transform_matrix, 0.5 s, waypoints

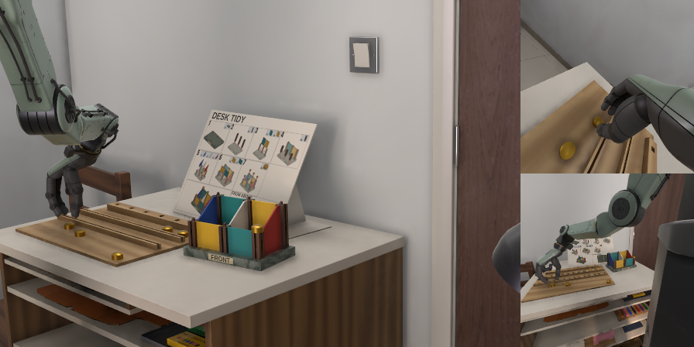R 78 609 57, 0 0 -100, -78 63 0, 30, tips 20 32 149, 31 81 150, 8 81 150, -13 48 79. Base. Camera 451 -1491 581, 6 98 -21, 100 -6 -4
matrix: -0.630 -0.776 0.002 0.078 -0.776 0.630 0.000 0.609 -0.001 -0.002 -1.000 0.057; gripper: 0.030; thumb: 0.020 0.032 0.149; index: 0.031 0.081 0.150; middle: 0.008 0.081 0.150; ring: -0.013 0.048 0.079
base: 0.000 0.000 0.000

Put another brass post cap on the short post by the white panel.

matrix: -0.632 -0.775 0.000 0.078 -0.775 0.632 0.007 0.611 -0.005 0.004 -1.000 0.052; middle: 0.009 0.082 0.150
base: -0.001 0.000 0.000
